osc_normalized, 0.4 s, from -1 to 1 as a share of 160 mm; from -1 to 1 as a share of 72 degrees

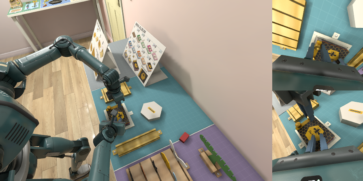R 460 -20 50, 39 66 -64, 86 -50 0, 15. L 494 76 51, 0 -1 -100, 13 -99 1, 22. Base. Camera 440 -426 711, 21 63 -75, 92 -39 -7

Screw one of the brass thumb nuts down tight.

[0.000, 0.000, 0.000, 0.000, 0.000, 0.000, 0.72, 0.002, -0.005, -0.001, 0.007, -0.007, -0.622, 0.71, 0.000, 0.000, 0.000]
